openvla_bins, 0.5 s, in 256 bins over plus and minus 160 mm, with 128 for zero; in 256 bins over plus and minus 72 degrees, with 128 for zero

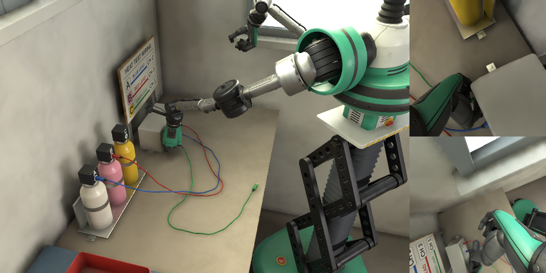R 114 -374 1499, -81 47 36, 54 35 76, 14, tips 17 26 106, 17 68 108, 7 43 74, -10 40 66, -21 39 60. L -152 23 1567, -4 20 98, 15 -97 20, 0, tips 15 -36 105, 19 -56 108, 6 -45 63, -10 -43 56, -22 -42 51. Base. Camera 989, 0 -80 -60

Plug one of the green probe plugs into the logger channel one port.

128 128 128 128 128 128 39 128 128 128 128 128 128 128 128 128 128 128 128 128 128 128 126 126 129 128 128 128 1 128 128 128 128 128 128 128 128 128 128 128 128 128 128 128 128 128 128
